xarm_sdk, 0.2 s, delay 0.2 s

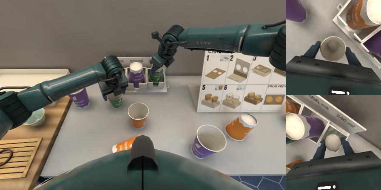R 635 -70 154, 39 17 -91, 69 -70 16, 49. L 526 133 81, 26 15 -95, 51 -86 0, 80. Base. Head 0 49. Camera 107 0 553, 66 0 -75, 0 -100 0
right.set_servo_cartesian([635.0, -70.0, 154.2, 169.7, -23.0, 48.8])
right.set_gripper_position(379)
left.set_servo_cartesian([526.4, 133.4, 81.1, -180.0, -17.6, 30.6])
left.set_gripper_position(619)
base.move(0.0, 0.0, 0.0)
head.move(0.0, 48.6)

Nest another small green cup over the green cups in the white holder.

right.set_servo_cartesian([638.8, -71.0, 137.4, 169.7, -23.1, 48.8])
right.set_gripper_position(533)
left.set_servo_cartesian([526.5, 133.1, 80.3, -180.1, -17.7, 30.5])
left.set_gripper_position(573)
base.move(0.0, -0.2, 0.0)
head.move(-0.1, 48.6)
